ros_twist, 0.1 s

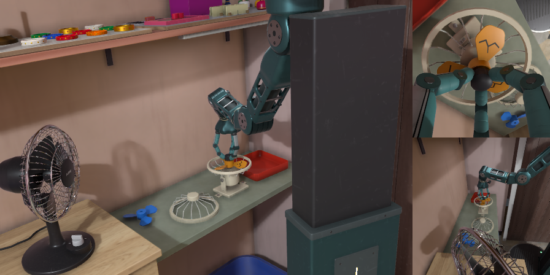R 579 -3 929, -8 9 -99, -66 75 12, 23, tips 0 -20 152, 17 10 152, -17 10 152. Base. Camera -799 524 1549, 89 -29 -34, -33 -94 -9

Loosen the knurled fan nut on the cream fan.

twist: {linear: {x: -0.008, y: 0.002, z: 0.001}, angular: {x: -0.01, y: -0.02, z: 1.76}}
gripper: {position: 0.008}
thumb: {thumb_x: 0.000, thumb_y: 0.000, thumb_z: 0.000}
index: {index_x: 0.000, index_y: 0.000, index_z: 0.000}
middle: {middle_x: -0.001, middle_y: -0.010, middle_z: 0.000}
cmd_vel: {linear: {x: 0.000, y: 0.000}, angular: {z: 0.00}}
